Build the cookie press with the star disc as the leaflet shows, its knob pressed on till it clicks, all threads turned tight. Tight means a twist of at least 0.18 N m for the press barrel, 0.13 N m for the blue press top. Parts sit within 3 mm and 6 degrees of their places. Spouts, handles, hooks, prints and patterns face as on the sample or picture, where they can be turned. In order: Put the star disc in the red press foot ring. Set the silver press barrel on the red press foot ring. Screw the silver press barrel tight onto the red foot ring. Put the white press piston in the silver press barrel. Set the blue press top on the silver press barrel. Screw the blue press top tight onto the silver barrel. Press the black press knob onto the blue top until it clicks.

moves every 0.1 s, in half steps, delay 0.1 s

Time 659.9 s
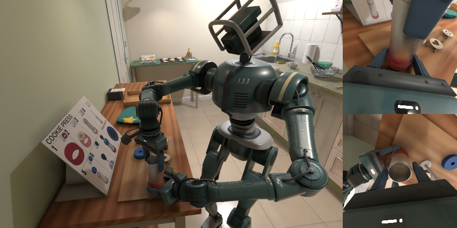C526 R480615383500600500423500563066e475572457 L480638382433543560567500574067e590601349

R500500500500396500500
R500500500500396500500
R500500500500394502500
R500500500498394502500
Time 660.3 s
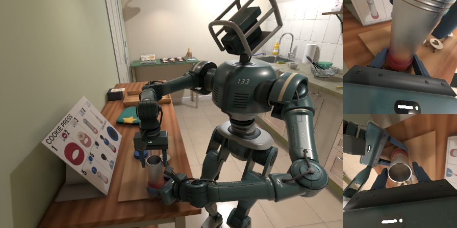C526 R480615383500600500401500489066e475571457 L480638382433543560567500574067e590601349

R500500500498396500500
R500500500500396500500
R500500500500396502500
R500500500500398502500
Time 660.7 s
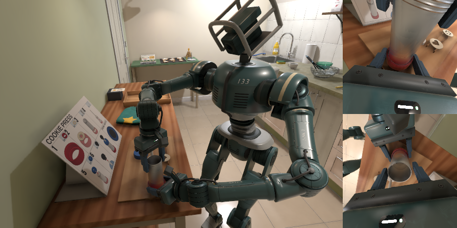C526 R480615383500600500440500420066e475570458 L480638382433543560567500574067e590601349

R500500500500396500500
R500500500500394500500
R500500500500396502500
R500500500500402502500
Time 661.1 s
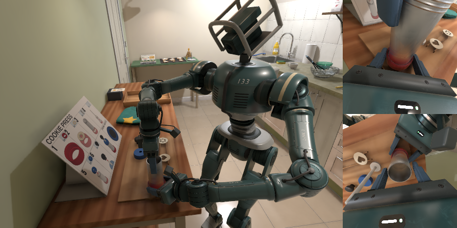C526 R480615383500600500514500401066e475569458 L480638382433543560567500574067e590601349

R500500500500440500500
R500500500500480500500
hold
hold
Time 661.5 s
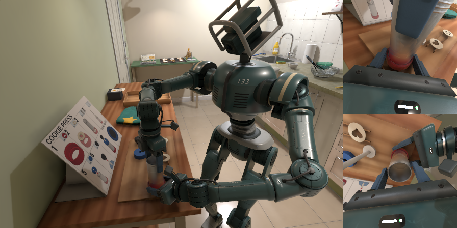C526 R480615383500600500558500418066e475569458 L480638382433543560567500574067e590601349

R500500500500502500460
R500500500500500500460
R500500500500500500460
R500500500500500500460
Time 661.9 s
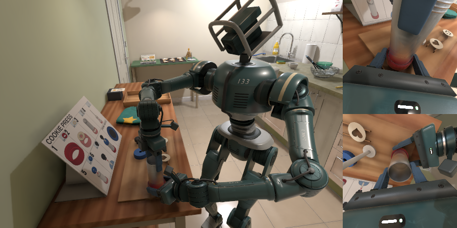C526 R480615383500600500558500418056e475569458 L480638382433543560567500574067e590601349

R500500500500500500490
R500500500500500500490
R500500500500510500490
R500500500500524500500
R500500500500550500500
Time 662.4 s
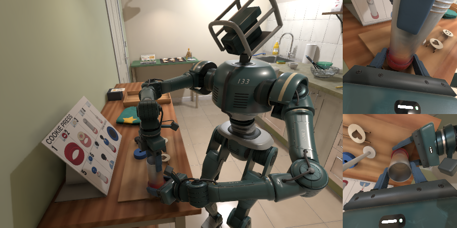C526 R480615383500600500553500415055e475569458 L480638382433543560567500574067e590601349

R500500500500582498500
R500500500500598498500
R500500500500604498500e500510500 Le500498500
R500500500500606498500
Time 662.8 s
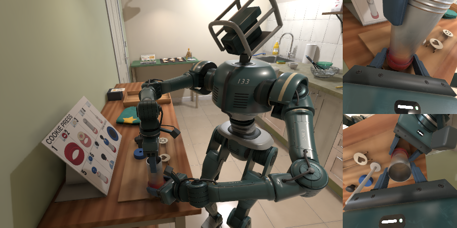C526 R480615383500600500493500400055e475569458 L480638382433543560567500574067e590601349

R500500500500606498500
R500500500500604498500
R500500500500604498500
R500500500500606498500
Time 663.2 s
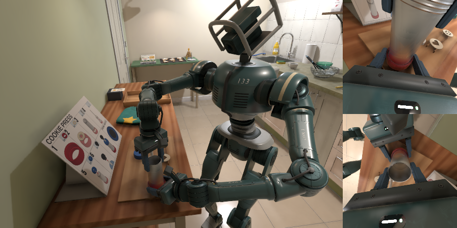C526 R480615383500600500423500436055e475570458 L480638382433543560567500574067e590601349

R500500500500608498500
R500500500500606498500
R500500500500604498500
R500500500500606498500
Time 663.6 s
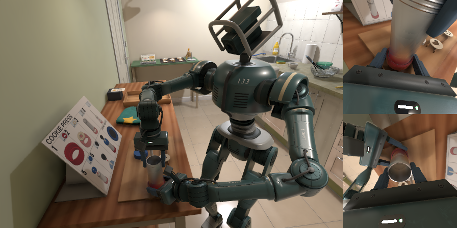C526 R480615383500600500401500512055e475571457 L480638382433543560567500574067e590601349

R500500500500608498500
R500500500498606498500e500512498
R500500500498606498500
R500500498498604498500
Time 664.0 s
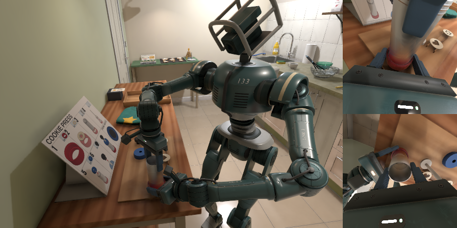C526 R480615383500600500441500581055e475573457 L480638382433543560567500574067e590600349

R500500498500604498500
R500500498500592498500
R500500500498562500500
R500500500498534500500
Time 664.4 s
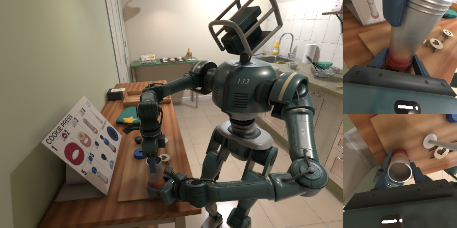C526 R480616383500600501508499600055e476574457 L480638382433543560567500574067e590600349

R498500500498518500500 L498500500
hold
hold
R500500498500506498513
hold
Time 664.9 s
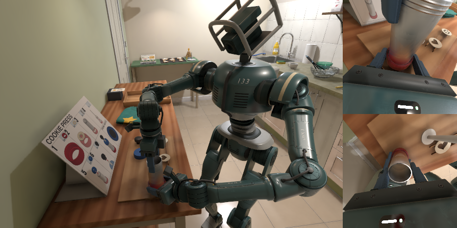C526 R480615383500600500516500599055e475574457 L480638382434543562569500573067e589601350

R500500498498504500500
hold
R500498502
R500482502
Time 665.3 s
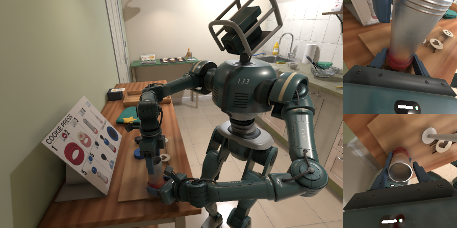C526 R480615383500600500518500598068e475574457 L479638382433543560567500575067e590601349

R500460502500498500500
R502438504498488502500
R501422512494474506500e489444515
R498424530491458509500e475432540
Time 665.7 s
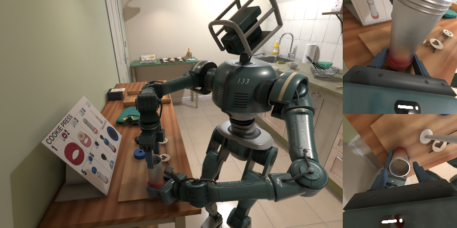C526 R480607383500600499515501599068e475570457 L480638382433543560567500574067e590601349

R494432546489446513500e467446558
R494450554489444513500
R496460556491442515500
R496470558492442519500
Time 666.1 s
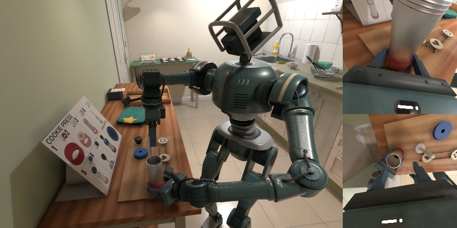C526 R479592392493599489477509597068e469559469 L480638382433543560567500574067e590601349

R493476562492444519500
R493484568494446520500
R491492569494448520500
R489506559497460518500
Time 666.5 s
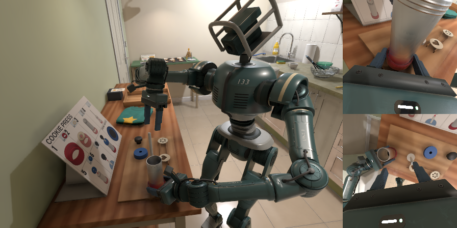C526 R478587406485597479437507577068e463558485 L480638382433543560567500574067e590601349

R491522543499474512500
R492530519502484506500
R492528501500494502500
R496518496500498500500
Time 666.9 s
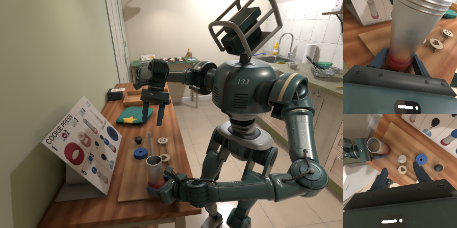C526 R476590416481594473420501560068e461562498 L480638382433543560567500574067e590601349

hold
hold
hold
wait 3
R498508496500500502472
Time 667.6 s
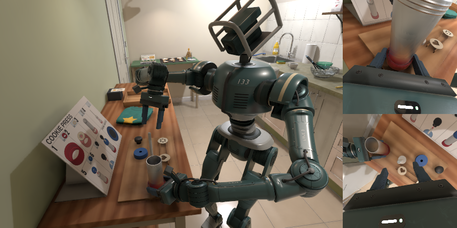C526 R476593415482594473419501559068e460563498 L480638382433543560567500574067e590601349

R496520494
R495532490
R491538487500500502500
R491540487
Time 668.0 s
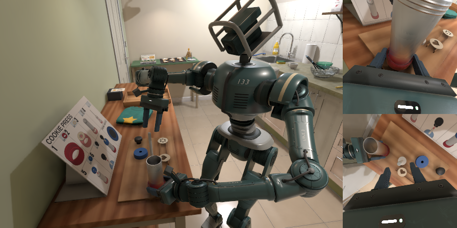C526 R475597414481594473419501559048e460565497 L480638382433543560567500574067e590601349

R493536489
R497526492
R496516494
R498508498
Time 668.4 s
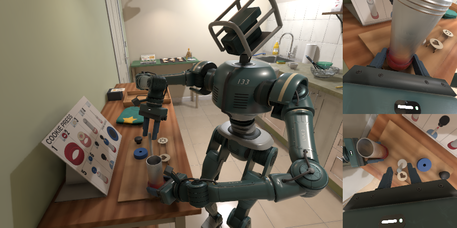C526 R473605412480594473419500559040e460569496 L480638382433543560567500574067e590601349

hold
hold
hold
hold
R500500500500502500460
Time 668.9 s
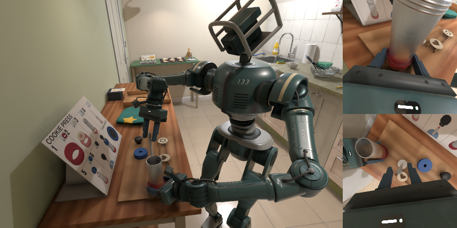C526 R473606411480594473419500559040e460569496 L480638382433543560567500574067e590601349

hold
hold
hold
hold
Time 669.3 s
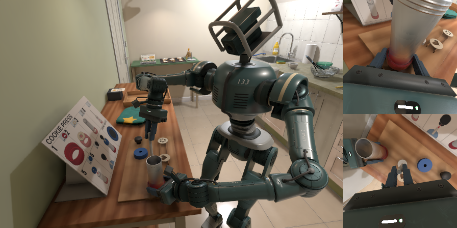C526 R473606411480594473420500560012e460569496 L480638382433543560567500574067e590601349

hold
R500490500
R500472500
R500450500
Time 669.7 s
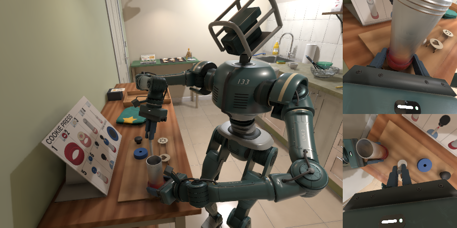C526 R473604411480594473420500560011e460569496 L480638382433543560567500574067e590601349

R500430500
R500416498
R500410494
R503408488
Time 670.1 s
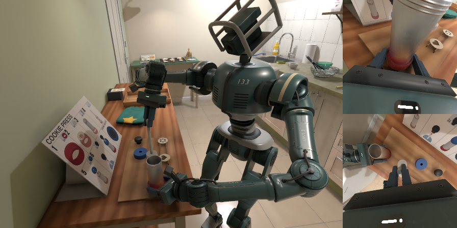C526 R473588411480594473420500560011e461562494 L480638382433543560567500574067e590601349

R506410478e515442467
R511416465e523426464
R514426449e530432452
R517440433500498500500
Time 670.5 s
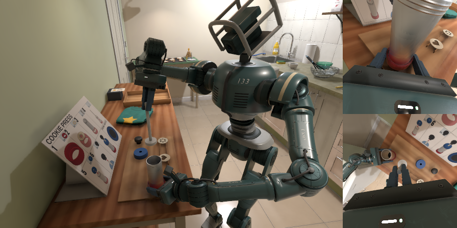C526 R475568405480594473420500560011e464549487 L480638382433543560567500574067e590601349

R520466421
R522494419
R519522429
R514536449
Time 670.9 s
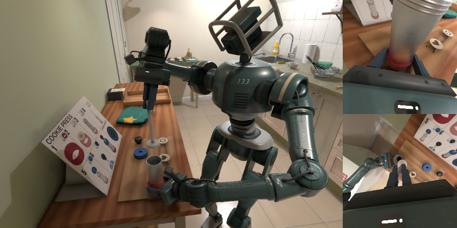C526 R479563388480594474420500559011e472541471 L480638382433543560567500574067e590601349

R506536474
R501526492
hold
hold
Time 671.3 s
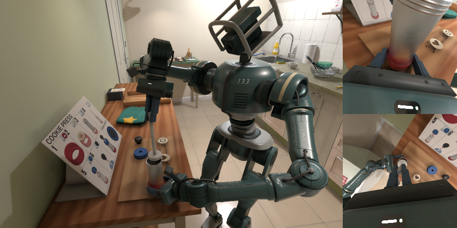C526 R481570383480594473420500559011e474544466 L480638382433543560567500574067e590601349

hold
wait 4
R496508498
R492514495
R492518495
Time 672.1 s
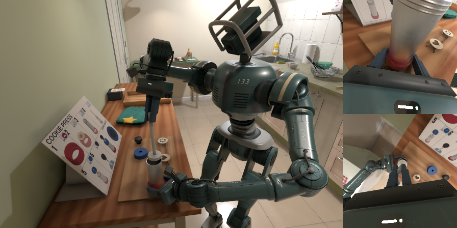C526 R480570383480594473420500559011e474545466 L480638382433543560567500574067e590601349

R498520498
R500524500
R500528502
R500538500
